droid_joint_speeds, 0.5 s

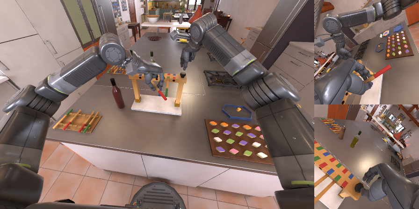R joints 92 17 -63 60 55 -84 34, 656 -111 335, 0 0 -100, 100 5 0, 20, tips 15 29 124, 24 64 125, 7 65 126, -10 40 66, -21 39 60. L joints 84 37 -61 107 84 -68 9, 459 32 326, 10 -16 -98, -50 85 -19, 7, tips 15 -35 125, 24 -57 126, 6 -57 125, -10 -43 56, -22 -42 51. Torso joints 390. Base. Head 4 45. Camera 75 6 604, 70 4 -71, 6 -100 0

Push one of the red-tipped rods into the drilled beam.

[0.00, 0.00, 0.00, 0.00, 0.00, 0.00, 0.00, 0.79, 0.000, 0.000, 0.000, 0.000, 0.000, 0.000, 0.000, 0.000, 0.000, 0.000, 0.000, 0.000, 0.000, 0.000, 0.000, -0.04, -0.68, 0.02, -1.16, 0.55, -0.19, -1.48, 1.00, 0.000, 0.000, 0.000, 0.000, 0.000, 0.000, 0.000, 0.000, 0.000, 0.000, 0.000, 0.000, 0.000, 0.000, 0.000, 0.000, 0.000, 0.000, 0.000, 0.00, 0.00]
